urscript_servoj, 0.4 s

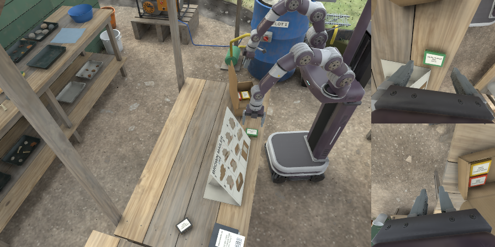R joints 5 18 34 96 2 21 -7, 475 -220 138, 20 0 -98, -1 100 0, 30. L joints 8 40 18 87 -10 33 77, 501 272 93, 2 10 -99, -97 23 0, 94. Torso joints 781. Base. Camera 800 1260 1288, 6 -65 -76, -100 0 -8
servoj([0.0839, 0.3076, 0.5919, 1.6754, 0.0420, 0.3592, -0.1296]) # right
rq_move(173) # right
servoj([0.1384, 0.7054, 0.3105, 1.5237, -0.1803, 0.5729, 1.3488]) # left
rq_move(0) # left
set_torso([0.781])
set_base([0.000, 0.000, 0.0000])

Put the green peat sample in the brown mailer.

servoj([0.0829, 0.3081, 0.5916, 1.6749, 0.0384, 0.3591, -0.1255]) # right
servoj([0.1409, 0.7332, 0.3200, 1.5100, -0.1867, 0.5498, 1.3540]) # left
set_base([0.000, 0.000, -0.0002])
